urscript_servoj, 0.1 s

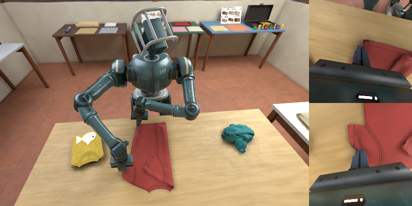R joints 95 31 -117 77 -81 66 -135, 544 -202 15, 2 0 -100, 3 100 0, 3. L joints 73 -2 -93 110 -110 85 -70, 255 -116 38, 0 -15 -99, 3 99 -15, 2. Torso joints 348. Base. Camera 878 -71 842, -71 8 -70, 10 99 1
servoj([1.6553, 0.5460, -2.0478, 1.3463, -1.4058, 1.1596, -2.3595]) # right
rq_move(247) # right
servoj([1.2808, -0.0266, -1.6271, 1.9161, -1.9141, 1.4859, -1.2298]) # left
rq_move(250) # left
set_torso([0.348])
set_base([0.000, 0.000, 0.0000])

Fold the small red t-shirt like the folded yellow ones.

servoj([1.6515, 0.5436, -2.0480, 1.3443, -1.4053, 1.1574, -2.3595]) # right
rq_move(255) # right
servoj([1.2808, -0.0260, -1.6265, 1.9159, -1.9138, 1.4853, -1.2308]) # left
rq_move(255) # left
set_base([0.000, 0.000, 0.0001])
